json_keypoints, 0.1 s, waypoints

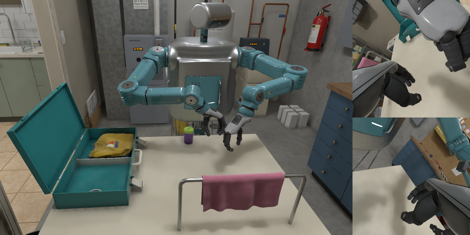R 403 6 937, 9 7 -99, -21 98 5, 36, tips 15 22 124, 21 72 125, 4 72 125. L 509 68 937, -2 18 -98, -48 86 16, 33, tips 15 -23 124, 21 -71 125, 4 -71 126. Base. Camera 1318 -251 1477, -89 8 -45, 8 100 1
{"right": {"points": [392.3, -2.3, 1056.6, 409.4, -21.3, 936.1, 397.5, 33.0, 938.7], "thumb": [14.9, 21.7, 124.3], "index": [21.2, 72.3, 125.3], "middle": [4.2, 72.4, 125.3]}, "left": {"points": [511.5, 47.2, 1054.8, 496.7, 91.0, 940.9, 521.8, 45.5, 932.4], "thumb": [15.1, -23.2, 124.5], "index": [20.9, -70.8, 125.5], "middle": [4.3, -70.8, 125.7]}, "base": [0.0, 0.0, 0.000]}

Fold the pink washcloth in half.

{"right": {"points": [394.4, -8.8, 1059.1, 411.2, -32.4, 938.3, 400.0, 30.7, 941.5], "thumb": [15.0, 17.5, 124.2], "index": [21.2, 75.6, 125.2], "middle": [4.2, 76.3, 125.3]}, "left": {"points": [518.8, 47.5, 1061.5, 501.7, 97.1, 949.1, 530.8, 42.3, 938.1], "thumb": [15.1, -17.3, 124.4], "index": [20.9, -75.9, 125.4], "middle": [4.4, -75.9, 125.7]}, "base": [-0.2, -0.5, -0.001]}
